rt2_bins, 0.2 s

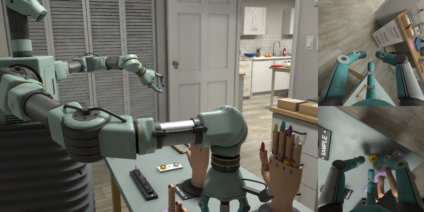R 537 -544 799, 0 0 -100, -99 -11 0, 34, tips 0 -25 146, 21 13 146, -21 13 146. L 610 446 972, 71 28 -65, 66 7 75, 26, tips 0 21 146, 18 -11 147, -18 -11 147. Base. Camera 295 -1040 1201, 20 96 -21, 98 -21 -3

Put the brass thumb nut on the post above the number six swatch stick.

0 127 125 127 128 128 128 195 128 128 128 128 128 128 128 128 128 128 128 128 128 128 128 209 128 128 128 128 128 128 128 128 128 128 128 128
